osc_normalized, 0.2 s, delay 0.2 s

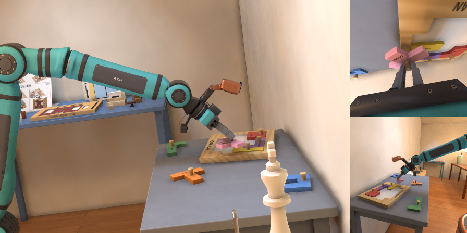R 897 57 91, 68 5 -73, -8 100 0, 16. Camera 839 -1737 551, -6 98 -20, 99 3 -14

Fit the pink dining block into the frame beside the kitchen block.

[-0.016, 0.094, 0.002, -0.001, -0.007, -0.227, 1.00]
